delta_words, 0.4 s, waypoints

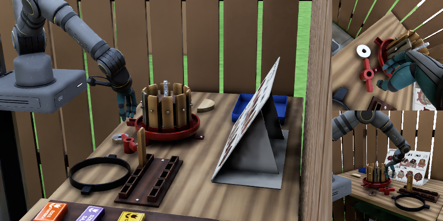R -143 537 1417, -3 100 -9, 39 9 91, 27, tips 13 20 104, 20 59 105, 6 59 105. Base. Camera 670, -1 35 94, 100 4 0

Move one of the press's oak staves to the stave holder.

R right 70 up 72 away 64 tipaway 4 cw 9 tipright 2 open 1t500499500i500500500m500500500 B500500500
